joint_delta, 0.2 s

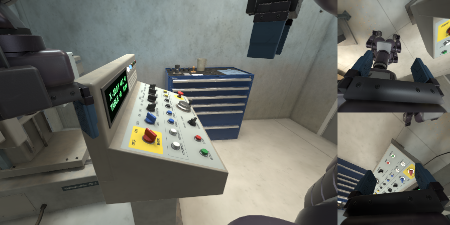R joints -66 83 136 129 -42 115 -141, 295 -411 1258, 0 0 -100, 0 100 0, 94. L joints 129 36 -62 113 -67 98 -71, 453 -77 1160, 0 0 -100, 0 -100 0, 94. Torso joints 143. Camera 249 -70 1273, 57 -68 -45, -77 -64 0

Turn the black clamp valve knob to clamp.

R500500500500500500500460
